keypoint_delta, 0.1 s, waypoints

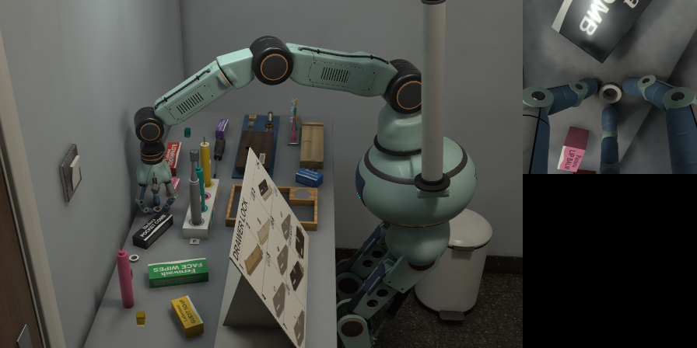R -282 1082 1559, 1 100 0, -94 1 33, 31, tips 0 -23 146, 20 12 147, -21 12 146. Base. Camera 1099, 0 53 85, 100 0 0

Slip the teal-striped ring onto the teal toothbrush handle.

R500499500489500503510500497t500505500i494496499m504498500 B500500500
